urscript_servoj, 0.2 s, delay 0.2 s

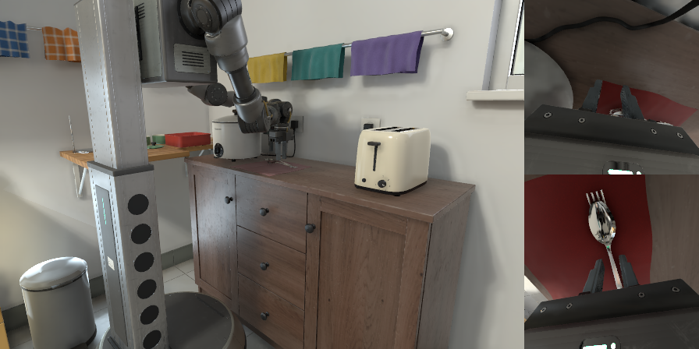R joints 33 -12 -27 65 29 -101 -85, 574 -51 840, 1 0 -100, 100 -7 0, 28. L joints 52 -12 -11 32 -19 -86 39, 663 69 853, 0 0 -100, 6 -100 0, 35. Torso joints 833. Base. Camera -480 -952 1080, 70 68 -23, 70 -72 -1
servoj([0.5730, -0.2130, -0.4689, 1.1386, 0.5001, -1.7554, -1.4877]) # right
rq_move(191) # right
servoj([0.9109, -0.2092, -0.1915, 0.5672, -0.3388, -1.4930, 0.6750]) # left
rq_move(174) # left
set_torso([0.833])
set_base([0.000, 0.000, 0.0000])

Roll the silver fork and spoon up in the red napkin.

servoj([0.5888, -0.1905, -0.4737, 1.1708, 0.4941, -1.8030, -1.4860]) # right
rq_move(184) # right
